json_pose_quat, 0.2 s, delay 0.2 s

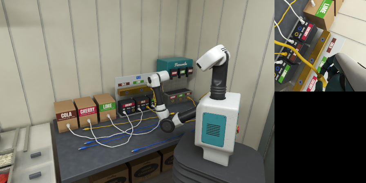R 496 -339 326, 14 -89 -43, 95 25 -21, 3, tips 18 33 106, 19 59 108, 6 45 63, -10 43 56, -22 42 51. Base. Camera -53 824 753, 49 -80 -35, -86 -52 0
{"arm": {"position": [0.496, -0.339, 0.326], "rotation": [0.362, 0.470, 0.703, -0.392], "gripper": 0.003, "thumb": [0.018, 0.033, 0.106], "index": [0.019, 0.059, 0.108], "middle": [0.006, 0.045, 0.063], "ring": [-0.010, 0.043, 0.056], "little": [-0.022, 0.042, 0.051]}, "base": [0.000, 0.000, 0.000]}

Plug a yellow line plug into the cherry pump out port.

{"arm": {"position": [0.552, -0.318, 0.241], "rotation": [0.355, 0.409, 0.782, -0.308], "gripper": 0.000, "thumb": [0.019, 0.047, 0.099], "index": [0.021, 0.046, 0.100], "ring": [-0.011, 0.042, 0.056]}}
